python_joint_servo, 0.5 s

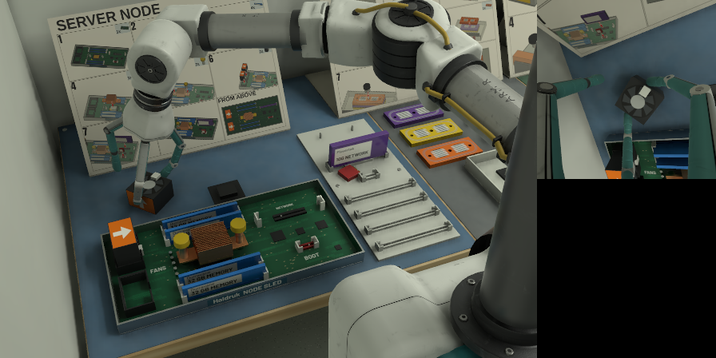R joints 102 -1 -100 58 -84 66 16, 657 223 880, 21 23 -95, -70 -65 -31, 75, tips 0 -48 199, 35 23 199, -35 23 199. Torso joints 273. Camera -167 242 1575, 71 -23 -66, -33 -94 -2
arm.servo_j([1.774, -0.022, -1.753, 1.014, -1.459, 1.156, 0.285])
arm.gripper.move(0.075)
arm.move_thumb(0.000, -0.048, 0.199)
arm.move_index(0.035, 0.023, 0.199)
arm.move_middle(-0.035, 0.023, 0.199)
torso.move(0.273)

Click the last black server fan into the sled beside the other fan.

arm.servo_j([1.775, -0.022, -1.752, 1.013, -1.459, 1.157, 0.284])
arm.gripper.move(0.083)
arm.move_index(0.041, 0.024, 0.200)
arm.move_middle(-0.041, 0.024, 0.199)
